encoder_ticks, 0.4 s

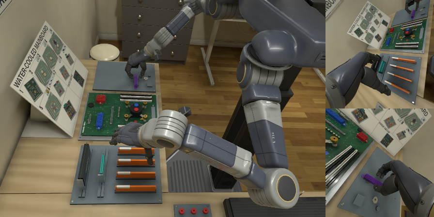R joints 75 65 -120 117 19 -58 66, 415 -222 41, 0 0 -100, 100 0 0, 27, tips 15 26 125, 23 68 125, 6 68 126, -10 40 66, -21 39 60. L joints 86 62 -73 107 86 -81 -30, 413 309 192, 0 0 -100, -71 70 0, 96, tips 15 12 123, 21 -106 124, 4 -106 125, -13 -107 122, -28 -104 102. Torso joints 608. Base. Camera 424 746 825, -12 -69 -72, -99 6 10
2906,2787,678,3379,2260,1388,2800,27,15,26,125,23,68,125,6,68,126,-10,40,66,-21,39,60,3030,2755,1223,3271,3024,1122,1703,96,15,12,123,21,-106,124,4,-106,125,-13,-107,122,-28,-104,102,608,0,0,2048

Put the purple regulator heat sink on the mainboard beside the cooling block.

2909,2778,669,3370,2249,1396,2801,27,15,26,125,23,68,126,6,68,126,-10,40,66,-21,39,60,3030,2755,1223,3271,3024,1122,1703,96,15,12,123,21,-106,124,4,-106,125,-13,-107,122,-28,-104,102,608,0,0,2048
